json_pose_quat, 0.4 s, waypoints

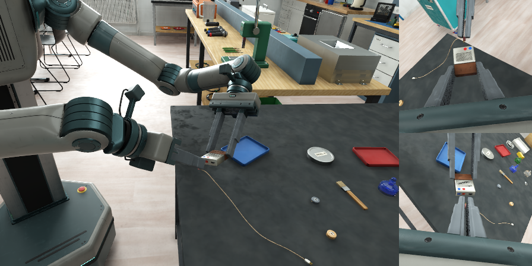R 731 287 124, 13 79 -60, 93 10 35, 5. L 714 379 105, 41 -72 -55, -91 -31 -27, 45. Camera 1070 -23 498, -62 57 -54, 65 76 5
{"right": {"position": [0.731, 0.287, 0.124], "rotation": [0.208, -0.538, -0.713, -0.399], "gripper": 0.005}, "left": {"position": [0.714, 0.379, 0.105], "rotation": [0.169, 0.679, -0.562, 0.441], "gripper": 0.045}}

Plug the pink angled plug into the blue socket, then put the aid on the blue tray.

{"right": {"position": [0.726, 0.283, 0.131], "rotation": [0.213, -0.475, -0.761, -0.387], "gripper": 0.000}, "left": {"position": [0.728, 0.368, 0.112], "rotation": [0.168, 0.641, -0.590, 0.462], "gripper": 0.035}}
